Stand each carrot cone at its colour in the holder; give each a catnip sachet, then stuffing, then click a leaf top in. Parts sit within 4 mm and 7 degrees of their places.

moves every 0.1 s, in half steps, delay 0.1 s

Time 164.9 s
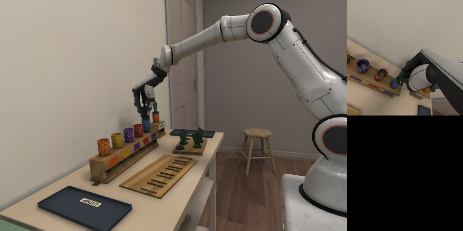C511 R459543487498600499410499543000t521556676i534574678m509575678r486561580l469559572e567468407

hold
hold
R501498498
hold
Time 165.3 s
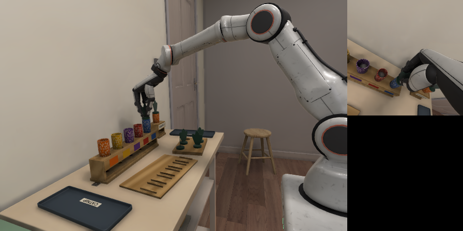C511 R459542487498600499410499543000t521556676i534574678m508575677r486561580l469559572e567468407

hold
R501504498
R501510498
R501512498500498503500
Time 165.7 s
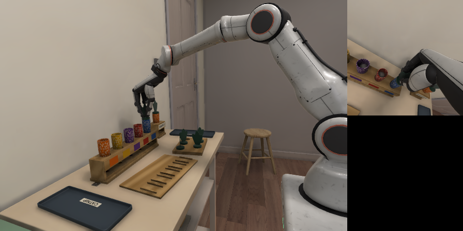C511 R459544487498600499410499543000t521556676i534574678m508575677r486561580l469559572e567468407

R501510498
hold
hold
hold
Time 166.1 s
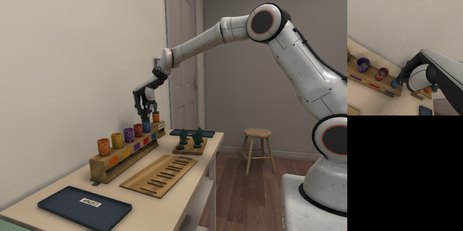C511 R459545487497600500409497542000t521556676i534574678m508575677r486561580l469559572e567468407

hold
R501500498t501514495i498493497m500494497
Rt500505499i499498499m500498499
Rt500499500i500501500m500501500
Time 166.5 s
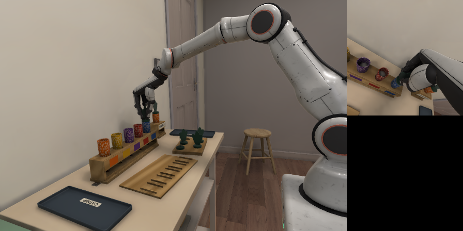C511 R459545487497600500409497542000t521555677i533575678m509575678r486561580l469559572e567468407

R501498498t500499500i500501500
Rt500498500i500502500m500502500
R501494498t500498500i500502500m500502500
R503490500t500495500i500507500m500507500r500499502l500499502
R503484502t500489500i500513500m500512500r500500505l500500504
